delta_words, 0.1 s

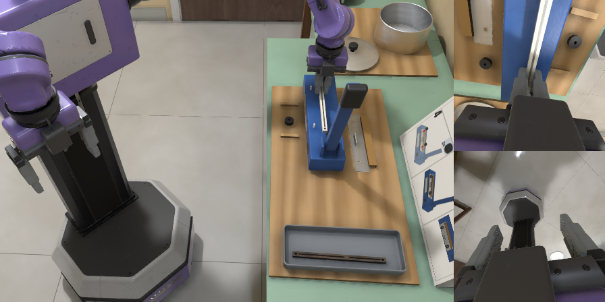R -279 586 450, 0 100 0, -74 0 -67, 94. L 230 857 906, -1 100 0, -100 -1 6, 11. Base. Camera 957, -2 78 63, 100 3 0

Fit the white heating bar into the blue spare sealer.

R left 1 near 1 L right 9 down 3 near 2 tipaway 0 close 11 B500500500
